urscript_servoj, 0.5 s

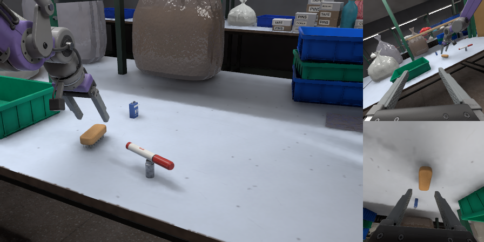R joints 33 32 127 6 48 -2, 520 -538 75, 49 -30 -82, 52 85 0, 60. L joints 8 13 154 90 64 67, 395 24 218, 56 -83 -9, -81 -51 -29, 80. Torso joints 275. Camera -337 -491 389, 89 -29 -36, -31 -95 1
servoj([0.5717, 0.5620, 2.2142, 0.0968, 0.8399, -0.0339]) # right
rq_move(64) # right
servoj([0.1385, 0.2355, 2.6921, 1.5628, 1.1097, 1.1614]) # left
rq_move(0) # left
set_torso([0.275])

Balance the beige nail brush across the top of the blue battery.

servoj([0.5694, 0.6075, 2.2736, 0.1023, 0.8367, -0.0469]) # right
